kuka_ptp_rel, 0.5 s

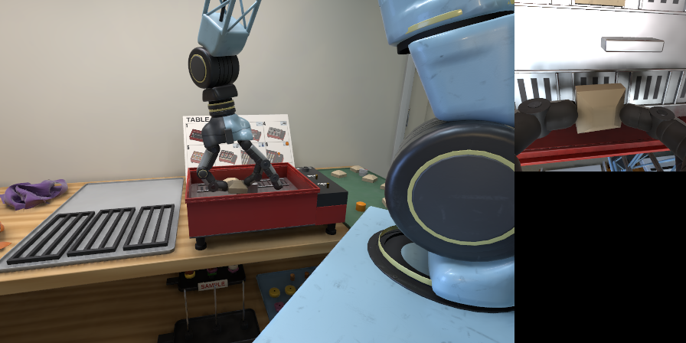R joints -6 13 -18 131 -6 42 125, 482 -111 139, -11 -12 -99, -65 -74 16, 39, tips 0 -33 158, 30 103 174, 0 29 161, -30 95 177. Torso joints 456. Base. Camera 66 360 372, 57 -76 -30, -80 -60 0

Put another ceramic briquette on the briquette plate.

PTP_REL {A1 -1.49, A2 3.88, A3 -0.33, A4 -0.33, A5 -1.77, A6 -1.03, A7 3.46}
GRIP(40.5)
SET_thumb({thumb_x 0.0, thumb_y -8.5, thumb_z 3.0})
SET_index({index_x 0.0, index_y -5.2, index_z 3.0})
SET_middle({middle_x 0.0, middle_y 11.5, middle_z 4.2})
